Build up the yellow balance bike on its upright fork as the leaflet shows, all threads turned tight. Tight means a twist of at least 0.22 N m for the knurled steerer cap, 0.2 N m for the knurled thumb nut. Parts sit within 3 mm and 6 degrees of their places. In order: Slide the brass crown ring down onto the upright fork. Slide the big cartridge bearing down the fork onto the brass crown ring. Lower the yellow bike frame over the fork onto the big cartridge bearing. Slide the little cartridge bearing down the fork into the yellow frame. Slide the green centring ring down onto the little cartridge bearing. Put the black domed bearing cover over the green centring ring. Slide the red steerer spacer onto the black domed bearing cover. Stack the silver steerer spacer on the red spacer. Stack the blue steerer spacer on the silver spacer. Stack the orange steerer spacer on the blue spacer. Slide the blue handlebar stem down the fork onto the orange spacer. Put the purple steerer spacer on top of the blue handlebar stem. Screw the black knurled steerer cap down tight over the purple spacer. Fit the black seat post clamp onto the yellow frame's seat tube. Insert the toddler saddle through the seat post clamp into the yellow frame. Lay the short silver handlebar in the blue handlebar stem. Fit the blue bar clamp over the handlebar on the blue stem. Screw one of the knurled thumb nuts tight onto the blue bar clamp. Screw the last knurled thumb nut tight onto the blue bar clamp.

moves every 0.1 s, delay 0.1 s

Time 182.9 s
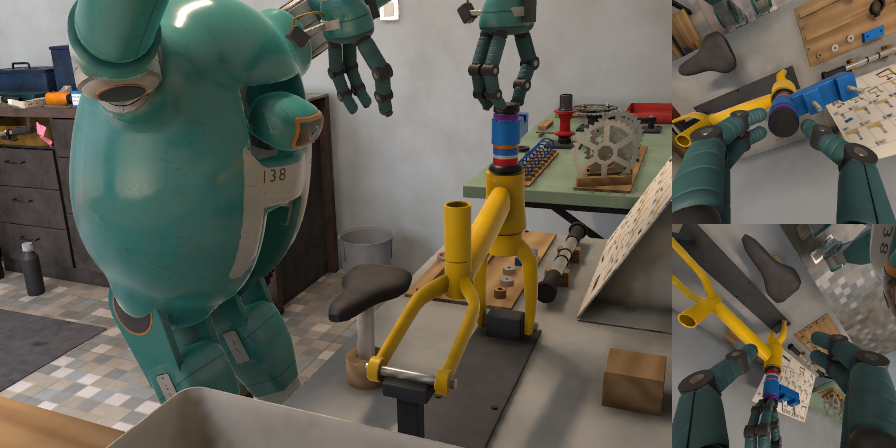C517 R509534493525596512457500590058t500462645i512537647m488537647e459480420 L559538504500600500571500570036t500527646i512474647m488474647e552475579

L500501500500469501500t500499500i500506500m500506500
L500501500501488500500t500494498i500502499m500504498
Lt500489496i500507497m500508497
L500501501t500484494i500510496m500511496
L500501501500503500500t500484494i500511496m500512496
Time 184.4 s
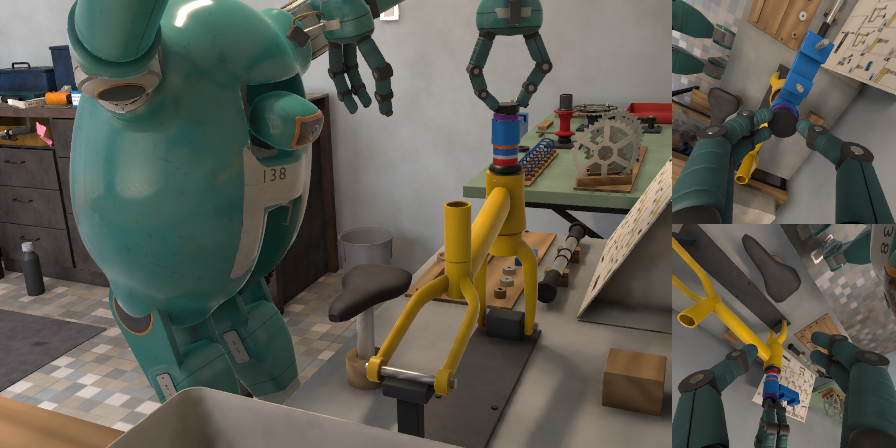C517 R509534493525596512457500590058t500462645i512537647m488537647e459480420 L559539504499600500599501487026t500522645i512480646m488479647e555480579

L499500499499555500500
L499501499499556500500
L499500499499555500500e503507499
L498500499499555500500
L498500499500556500500
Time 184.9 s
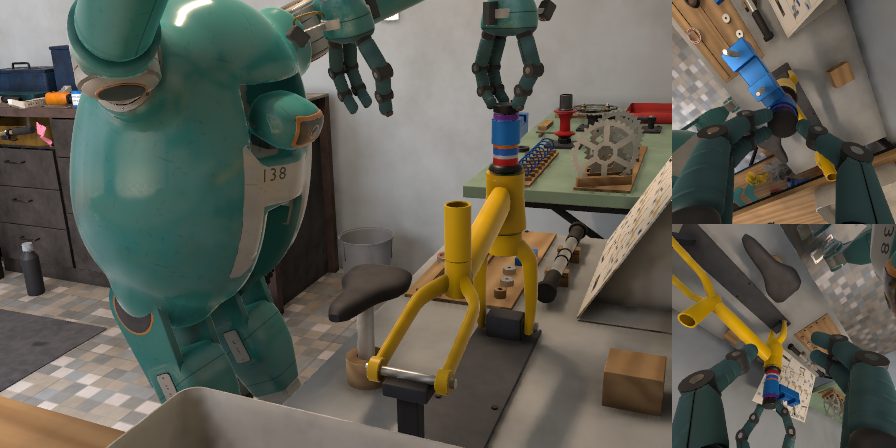C517 R509535493525596512457500590058t500462645i512537647m488537647e459480420 L559539504499600500548500412026t500522645i512480646m488479647e557485579

L498500500500556500500
L498501500499556500500e502506500
L498501500499555500500
L498500500499555500500
L499501501500555500500t500488496i500510497
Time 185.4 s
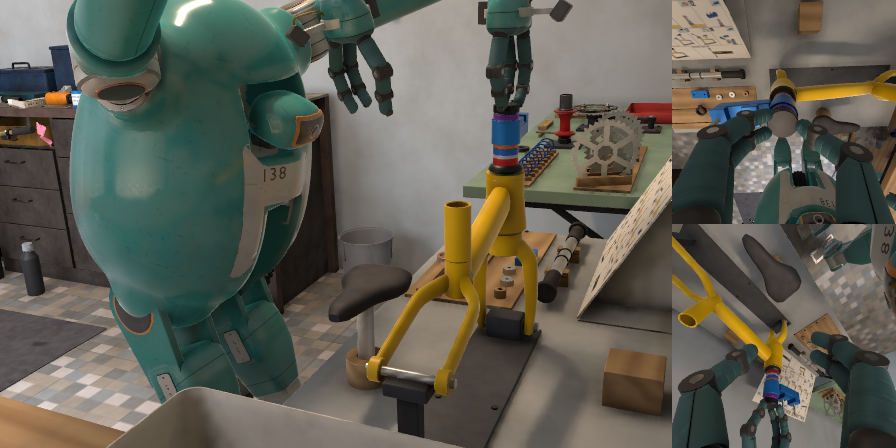C517 R509534493525596512457500590058t500462645i512537647m488537647e459480420 L559539504499600500440500420025t500521645i512479646m488479647e559489578

L499501501500556500500t500489497m500511497
L499501501500556500500t500494499i500506499m500507498
L499501501500555499500t500496499i500504499m500506498e502505500
L499501501499555499500
L500501501500555500500
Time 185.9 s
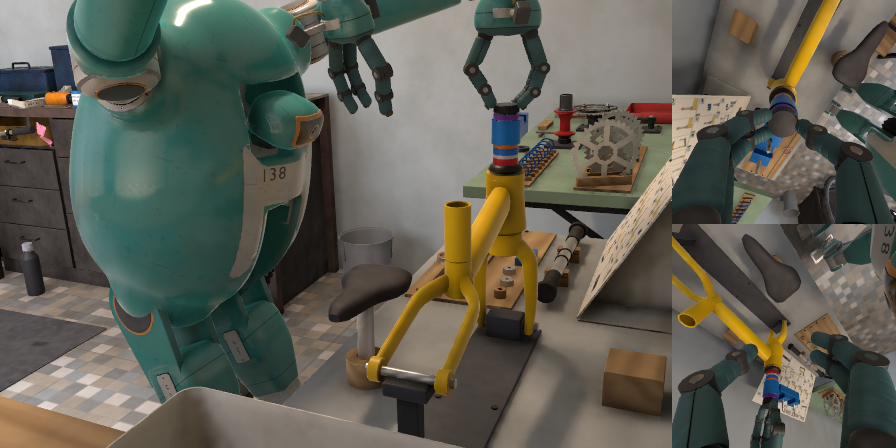C517 R509534493525596512457500590058t500462645i512537647m488537647e459480420 L559539504500600500401500512026t500522645i512479647m488478647e560493578

L500501501500555500500t500497499i500504499m500505499
L500501501500555500500t500499500i500502500m500502500e501505500
L500501501500552500500t500501500i500499500m500499500
L500501500500533500500t500502500i500498500m500498500
Lt500504500i500497500m500497500
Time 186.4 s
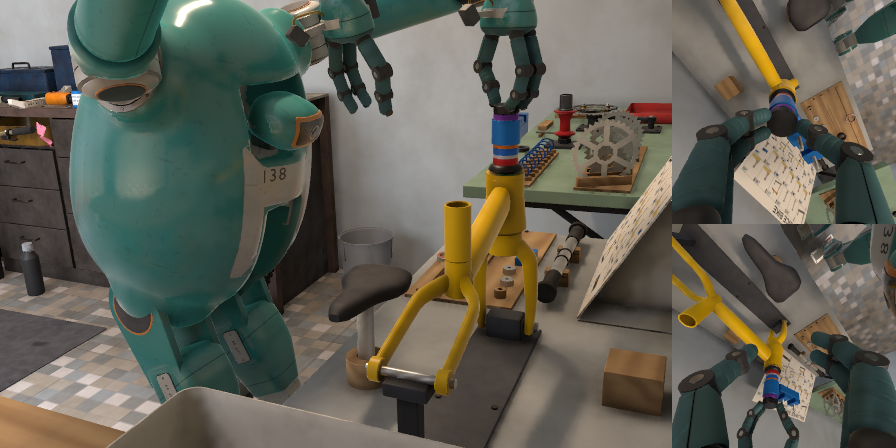C517 R509534493525596512457500590058t500462645i512537647m488537647e459480420 L559539505499600500459499591028t500522645i512478647m488477647e561497577

Lt500504500i500496500m500496500
hold
L501500500500498500500
L501500500500487500500t500501500
L500499500500474500500m500500499
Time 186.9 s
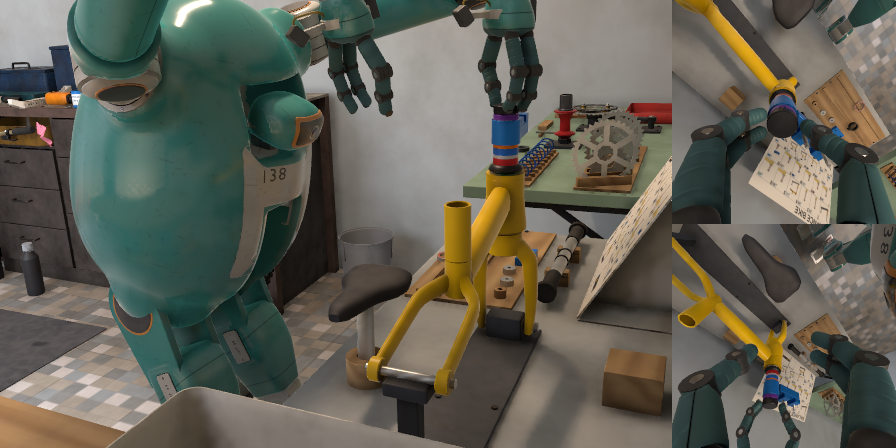C517 R509534493525596512457500590058t500462645i512537647m488537647e459480420 L559539505499600500467499594037t500527645i512473647m488473647e561497577

L499499500500460500500
L499499500500450500500
L500498500500445500500e497489502
L500498499501445500500
L500499499501445500500
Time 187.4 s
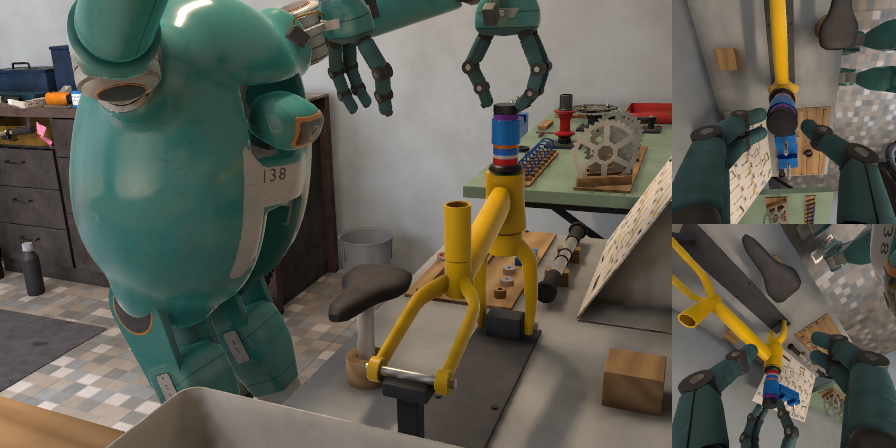C517 R509534493525596512457500590058t500462645i512537647m488537647e459480420 L559539505499600500410500545037t500527645i512473647m488473646e560494578

L499501499500445500500
L500500500500445500500
L500500500500444500500
L501500499500445500500
L500500499500445500500e497490500
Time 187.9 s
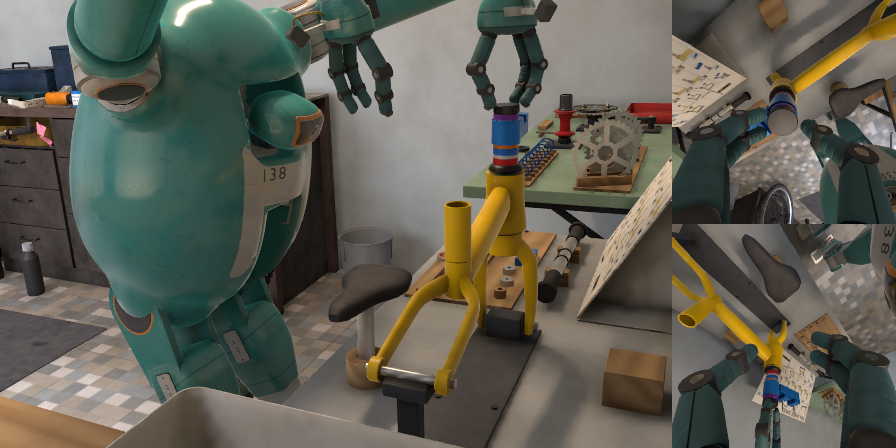C517 R509534493525596512457500590058t500462645i512537647m488537647e459480420 L559539504500600500417500445037t500527645i512473647m488473646e559491578

L500500500500445501500
L501500500501445501500
L501500500501445500500
L501500500501445500500
L501500500500445500500e496489501
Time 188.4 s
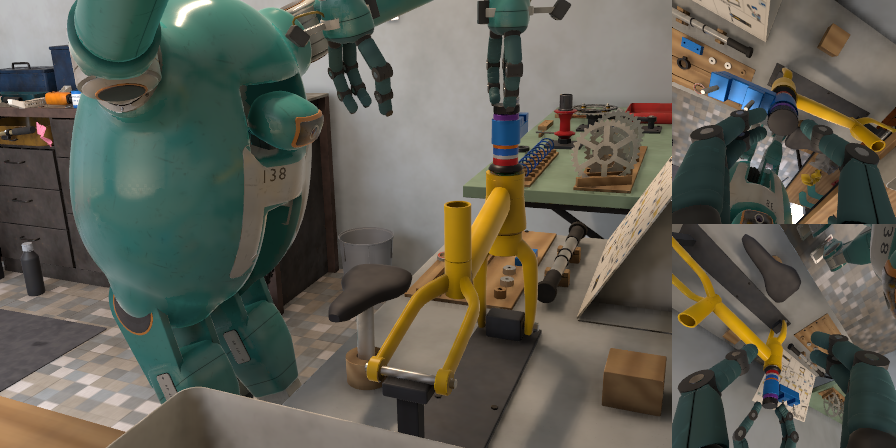C517 R509534493525596512457500590058t500462645i512537647m488537647e459480420 L559539504499600500505500400037t500527645i512473647m488473646e558486578

L500500500500445500500
L500500501501444500500
L500499501501445500500
L501500500500445500500
L500500500500445500500
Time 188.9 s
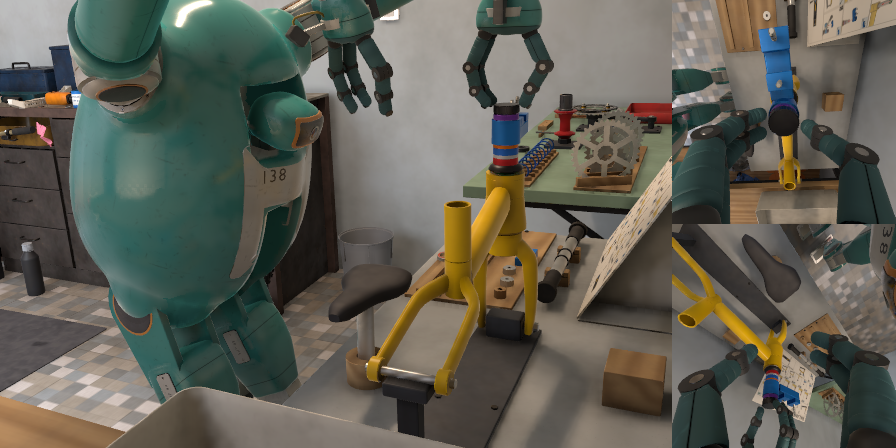C517 R509534493525596512457500590058t500462645i512537647m488537647e459480420 L559538504500600500589500454037t500527645i512473647m488473646e556481579

L500501501501445501500e494488499
L500501501501445500500
L499501500500445500500
L499501500500445500500t500496500i500505499m500504500
L500501501501444500500t500490500i500506499m500511500
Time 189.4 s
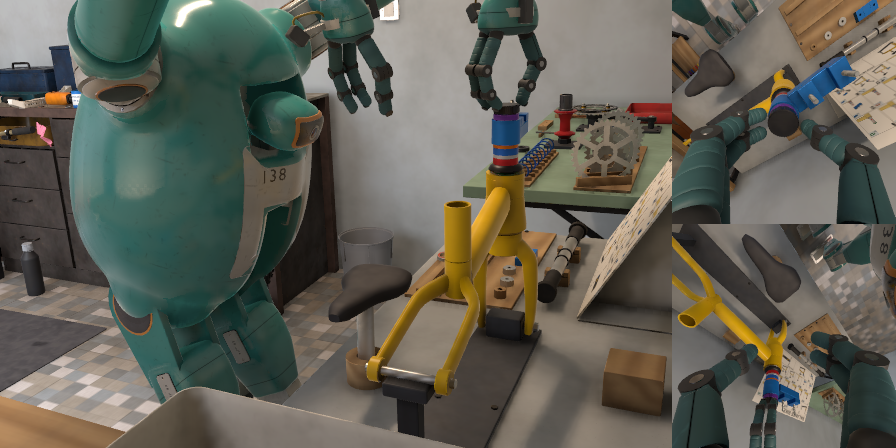C517 R509534493525596512457500590058t500462645i512537647m488537647e459480420 L559539504500600500585500553037t500527645i512473647m488473646e553476579

L499501501501448500500t500493500
L499501500500468500500t500501500i500505500m500501500
L500501500500489500500t500496499i500502500m500502499
Lt500490497i500505499m500506498
Lt500484494i500508497m500510496
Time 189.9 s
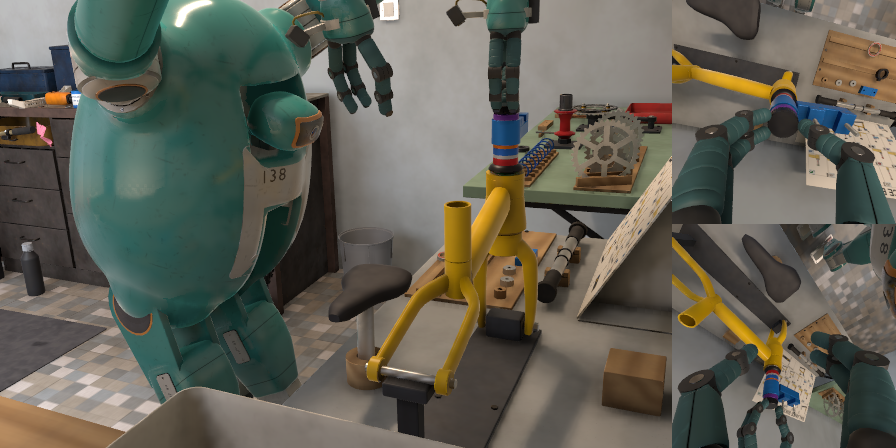C517 R509534493525596512457500590058t500462645i512537647m488537647e459480419 L559539505500600500530500596030t500524646i512478647m488477647e551472578

L500501500500502500500i500509497m500511497
L500501500500513500500t500485495i500510497m500512497
L500501500499526500500t500487496i500509497m500511497
L500501499499540500500t500486495i500510497m500512496
L500501499500551500500e505509499
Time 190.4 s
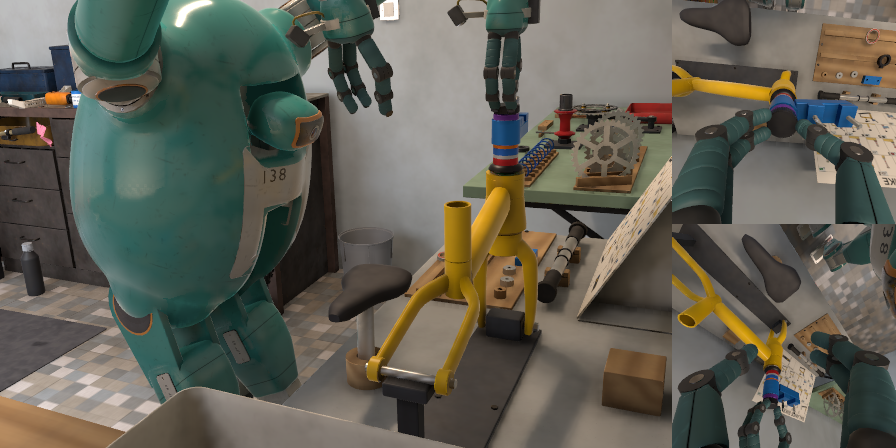C517 R509534493525596512457500590058t500462645i512537647m488537647e459480420 L559539505500600500547500588026t500522645i512478646m488478647e552474579

L500501499500555500500
L500501499500556500500m500511497
L500501499499556500500
L499501499499555500500e504508500
L499501499500556500500
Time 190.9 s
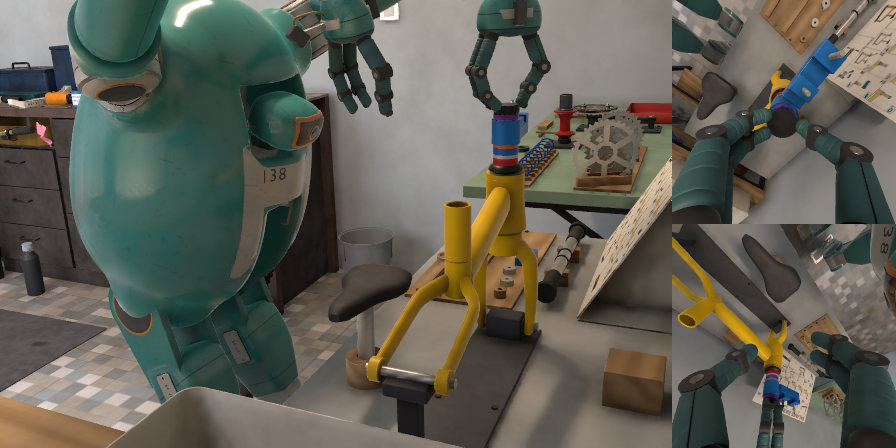C517 R509535493525596512457500590058t500462645i512537647m488537647e459480420 L559539504500600500600500508026t500522645i512479646m488478646e555479579

L499501499500556500500
L499501499499555500500
L499501499499555500500
L498501499500556500500
L498501499500556500500e502506499
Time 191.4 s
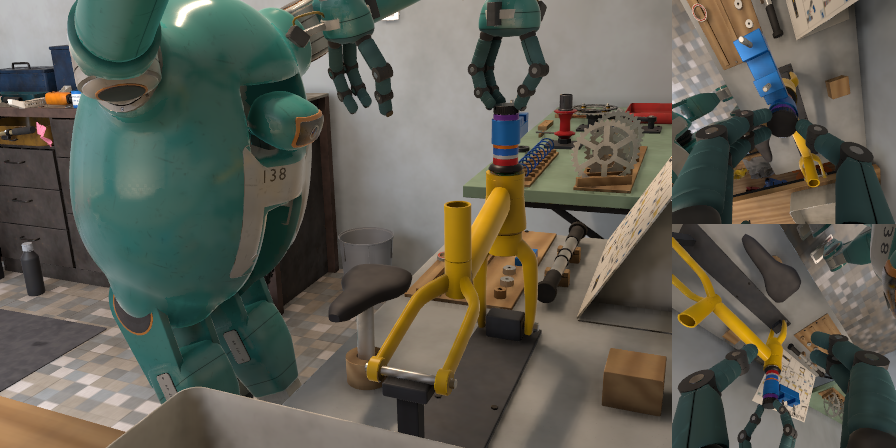C517 R509534493525596512457500590058t500462645i512537647m488537647e459480420 L559539504500600500557500418026t500522645i512479646m488478646e557484579

L498501500499555500500
L498501500499556500500
L499501500500556500500
L499501500500556500500
L499501501499556500500
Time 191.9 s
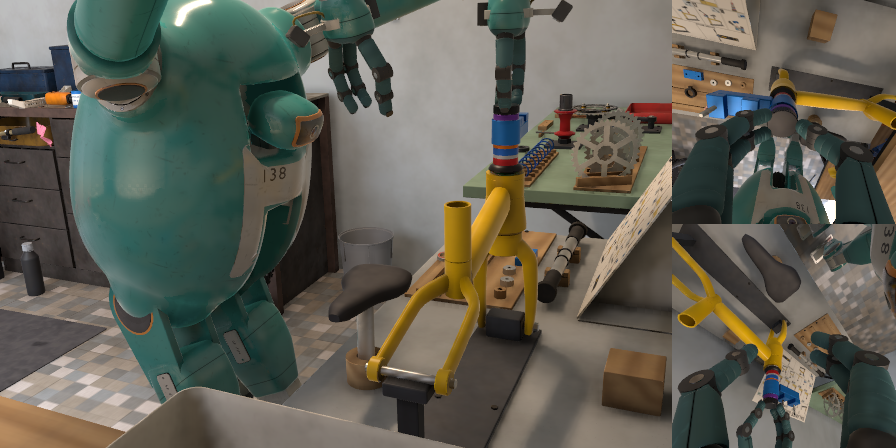C517 R509535493525596512457500590058t500462645i512537647m488537647e459480420 L559539504500600500458500409026t500522645i512479646m488478646e559489578

L499501501499556500500e502505501
L499501501500556500500
L499501501500555499500
L500501501500555500500
L500501501500555500500
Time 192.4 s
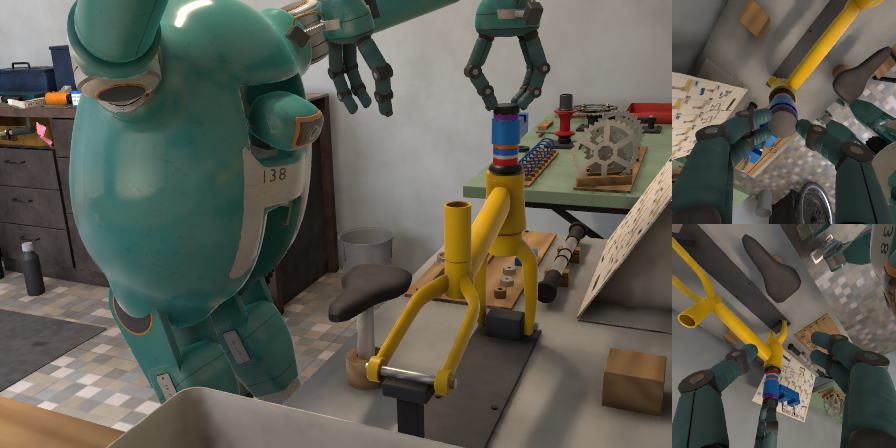C517 R509534493525596512457500590058t500462645i512537647m488537647e459480420 L559539504500600500400500491026t500522645i512479646m488478646e560493578

L500501501499555500500
L500501501499555500500t500490497i500507498m500509498e501505501
L500501501500555500500t500496499i500503499m500503499
L501501501500552499500t500501500i500499500m500499500
L501501500500532500500t500502500i500498500m500498500
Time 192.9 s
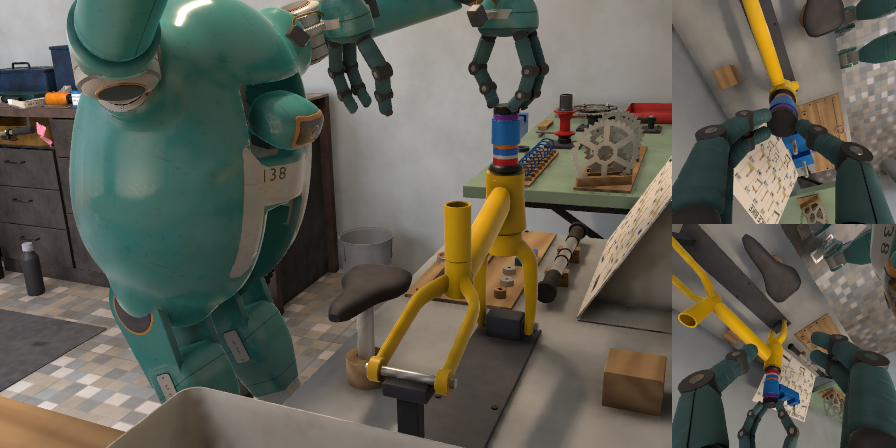C517 R509534493525596512457500590058t500462645i512537647m488537647e459480420 L559539505499600500442500582027t500522645i512478646m488478647e561496578

L500501500500512500500t500503500i500497500m500497500
Lt500503500i500497500m500497500
hold
L500499500500497500500t500502500
L500499500500486500500
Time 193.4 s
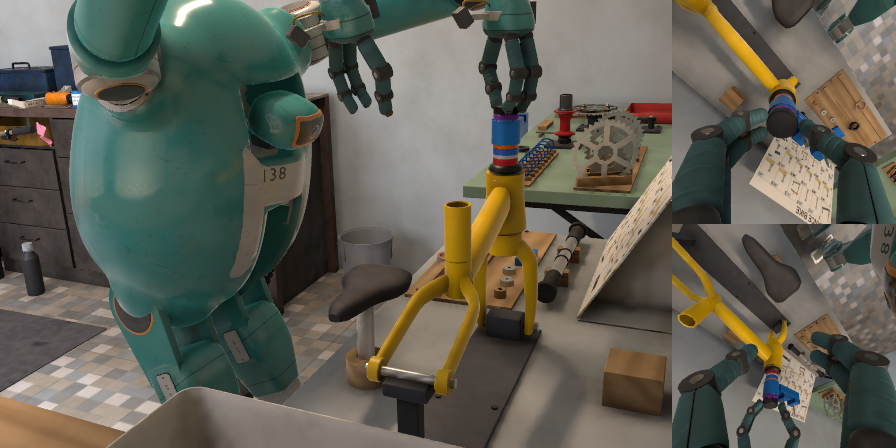C517 R509534493525596512457500590058t500462645i512537647m488537647e459480420 L559540505500600500469500595034t500526645i512474646m488474647e561498577

L500499500500474500500t500501500
L500499499500460500500t500501500
L500499499500450500500e498491501
L500499500500446500500
L500499500501445501500i500499500
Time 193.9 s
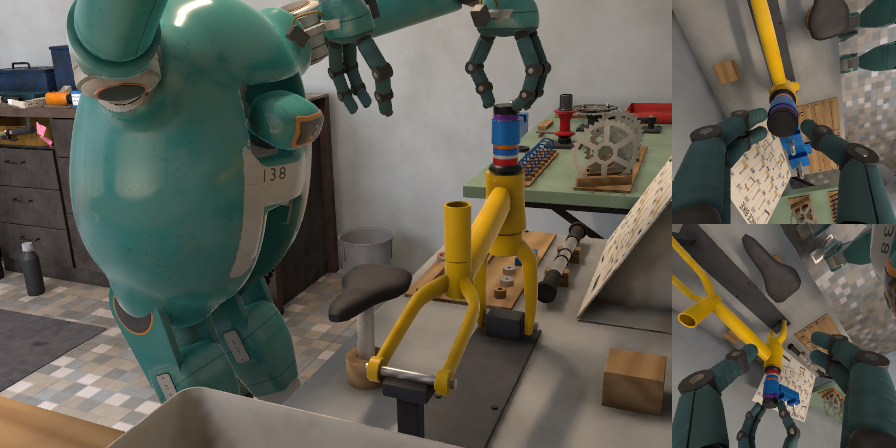C517 R509534493525596512457500590058t500462645i512537647m488537647e459480420 L559539504500600500422500562036t500527645i512474646m488474647e560495578

L500499499501444501500
L500500499500445500500
L499500499500445500500e497490502
L500500500500445500500
L501499500501445500500
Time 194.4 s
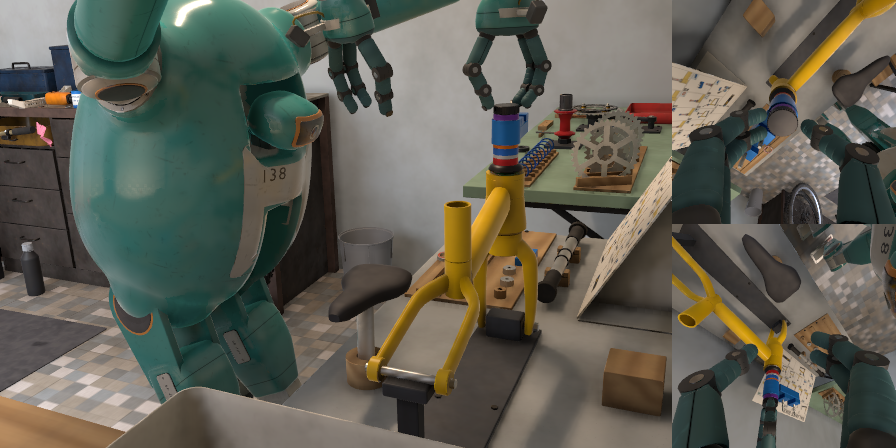C517 R509534493525596512457500590058t500462645i512537647m488537647e459480420 L558539504499600500407499464037t500527645i512473646m488474647e559491578

L500501500501445501500
L500500499500444500500
L501500500500445500500
L501500500500445500500e497491500
L501500500501445500500
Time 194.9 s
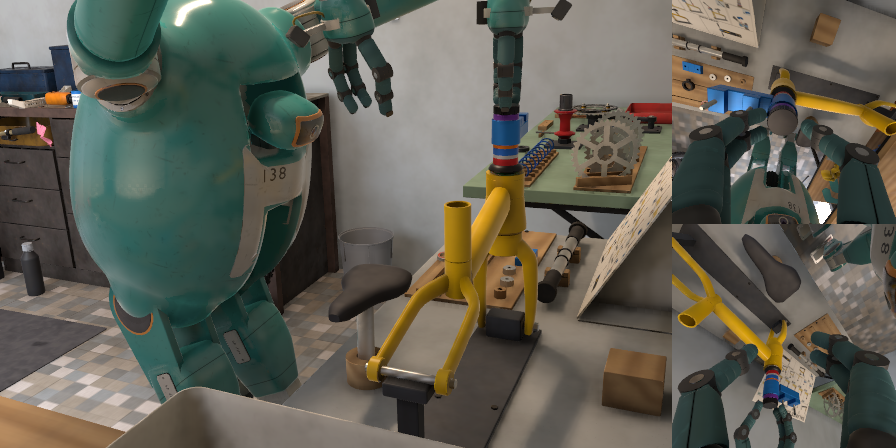C517 R509534493525596512457500590058t500462645i512537647m488537647e459480420 L559539504499600500485500401037t500527645i512473646m488474647e558488579

L500500500501445500500
L500500500500445500500
L501500501500445500500e495488501
L501500501500445501500
L500500500500445501500
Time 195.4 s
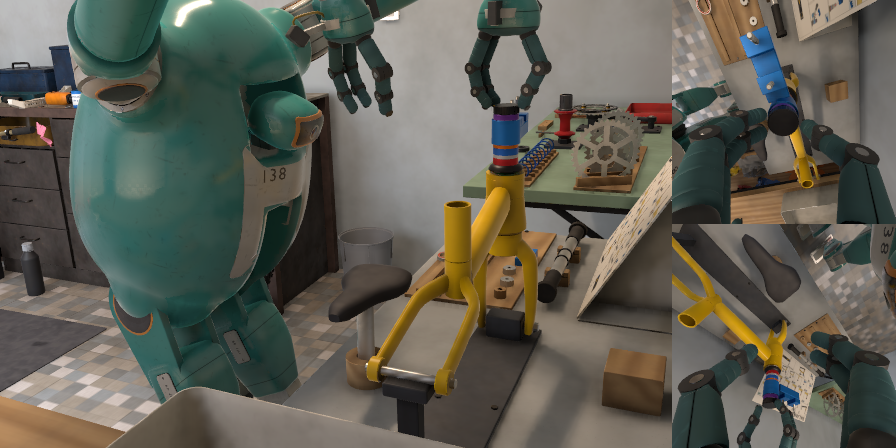C517 R509534493525596512457500590058t500462645i512537647m488537647e459480420 L559539504500600500578500437037t500527645i512473646m488474647e556482579

L500501500501445500500
L500500500501445500500
L499500501501445500500
L499501501501445501500
L500502501500444500500t500496500i500504500m500505500e494489501
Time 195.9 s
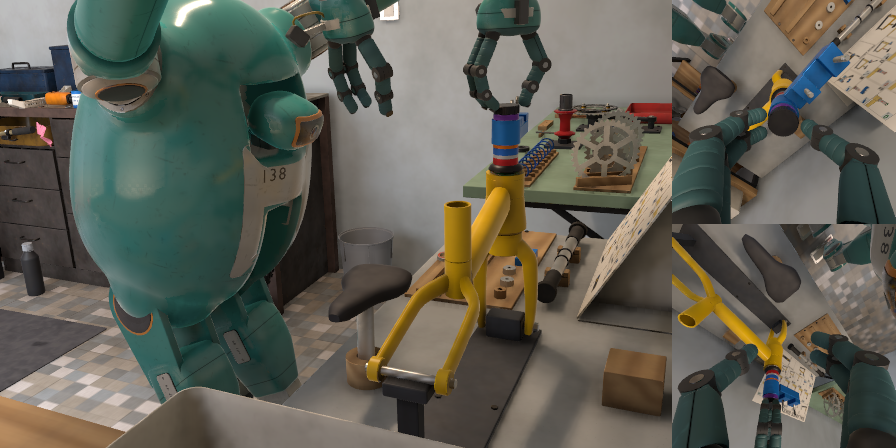C517 R509534493525596512457500590058t500462645i512537647m488537647e459480420 L559539504500600500594500535037t500527645i512473646m488474647e554478579

L500502500500445500500t500490500i500511500
L499501500500449500500m500505500
L499501500501468500500t500501500i500501500m500502500
Lt500495498i500502499m500505499
Lt500489496i500507497m500509497
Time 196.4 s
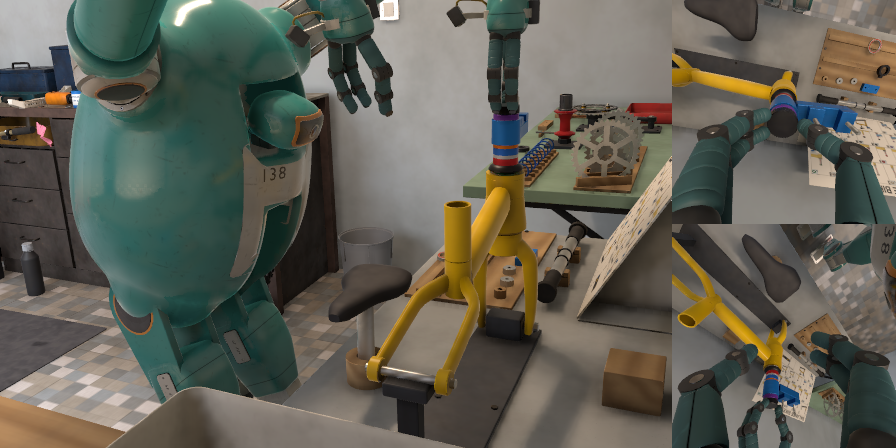C517 R509534493525596512457500590058t500462645i512537647m488537647e459480420 L559539505500600500530500595030t500524646i512478647m488477647e551473578

Lt500484494i500510496m500511496
L500501501499502500500t500485495i500509497
L500500500499513500500t500485495i500510497m500512497
L500500500500526500500
L500500499500540500500
